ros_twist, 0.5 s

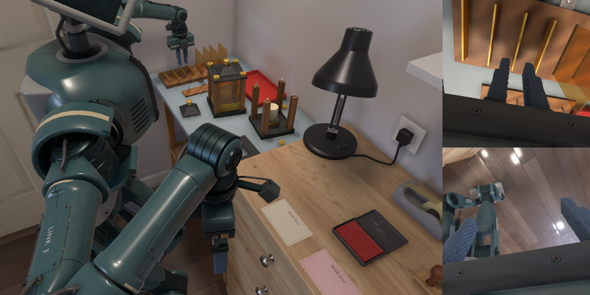R 269 -349 1076, 0 -1 -100, 0 -100 1, 110. L 237 720 872, 1 -1 -100, 94 33 1, 18. Base. Camera 236 -692 1597, 9 74 -67, 99 -13 0

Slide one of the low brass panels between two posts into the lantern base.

right_twist: {linear: {x: 0.000, y: 0.000, z: 0.000}, angular: {x: 0.00, y: 0.00, z: 0.00}}
right_gripper: {position: 0.110}
left_twist: {linear: {x: -0.005, y: 0.005, z: -0.013}, angular: {x: 0.01, y: 0.00, z: 0.02}}
left_gripper: {position: 0.018}
cmd_vel: {linear: {x: 0.000, y: 0.000}, angular: {z: 0.000}}
